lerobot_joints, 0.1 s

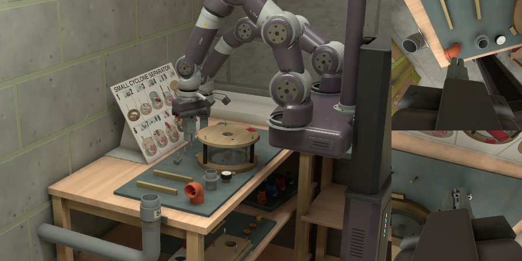R joints 5 59 22 61 0 37 -28, 553 -232 57, 1 0 -100, 39 -92 0, 13. L joints 8 13 24 118 0 26 -37, 365 231 216, 0 0 -100, -48 -88 0, 2. Torso joints 803. Base. Camera -494 1801 876, 44 -83 -34, -88 -47 0
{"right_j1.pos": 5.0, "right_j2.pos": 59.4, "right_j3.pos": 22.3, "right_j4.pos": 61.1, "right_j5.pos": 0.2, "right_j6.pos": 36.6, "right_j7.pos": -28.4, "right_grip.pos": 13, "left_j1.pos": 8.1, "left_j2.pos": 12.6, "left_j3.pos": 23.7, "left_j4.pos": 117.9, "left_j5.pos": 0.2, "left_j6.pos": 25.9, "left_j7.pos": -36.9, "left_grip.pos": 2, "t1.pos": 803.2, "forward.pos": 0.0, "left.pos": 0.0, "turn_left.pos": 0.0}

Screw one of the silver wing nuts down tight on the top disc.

{"right_j1.pos": 4.0, "right_j2.pos": 49.4, "right_j3.pos": 24.4, "right_j4.pos": 69.0, "right_j5.pos": -0.2, "right_j6.pos": 37.0, "right_j7.pos": -37.0, "right_grip.pos": 0, "left_j1.pos": 8.1, "left_j2.pos": 12.5, "left_j3.pos": 23.7, "left_j4.pos": 118.0, "left_j5.pos": 0.2, "left_j6.pos": 25.8, "left_j7.pos": -37.0, "left_grip.pos": 7, "t1.pos": 803.3, "forward.pos": -0.1, "left.pos": 0.1, "turn_left.pos": 0.0}
